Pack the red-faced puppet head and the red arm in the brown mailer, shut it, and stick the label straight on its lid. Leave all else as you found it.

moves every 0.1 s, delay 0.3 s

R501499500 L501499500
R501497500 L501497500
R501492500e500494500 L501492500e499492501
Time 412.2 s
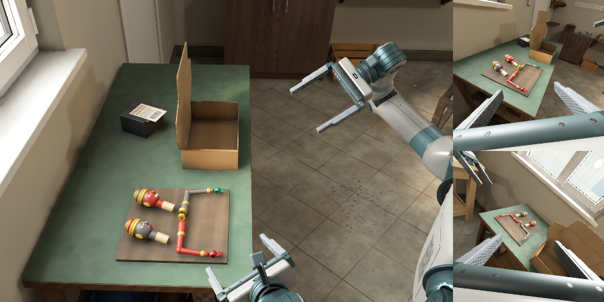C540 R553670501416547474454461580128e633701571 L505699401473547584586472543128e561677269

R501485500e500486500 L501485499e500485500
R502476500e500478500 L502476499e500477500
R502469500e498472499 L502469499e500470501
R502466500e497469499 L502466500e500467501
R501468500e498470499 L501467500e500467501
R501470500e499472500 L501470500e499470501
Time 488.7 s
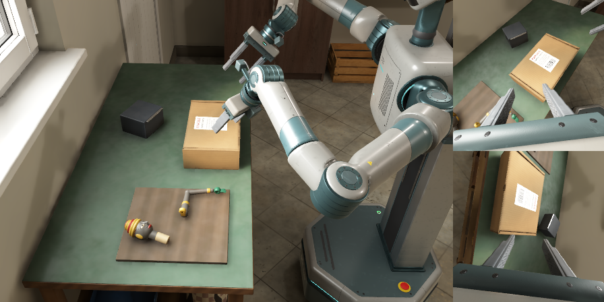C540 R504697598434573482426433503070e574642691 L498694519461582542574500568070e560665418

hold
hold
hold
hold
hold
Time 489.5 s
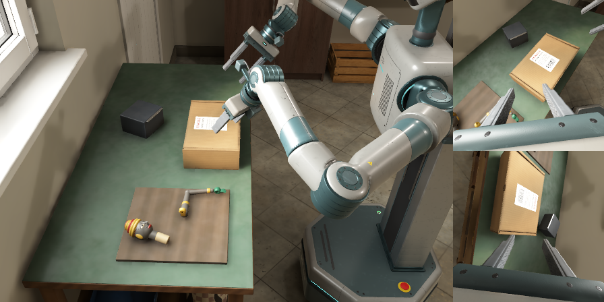C540 R504697598434573482426433503070e574642691 L498694518461582542574500568070e560665418

done
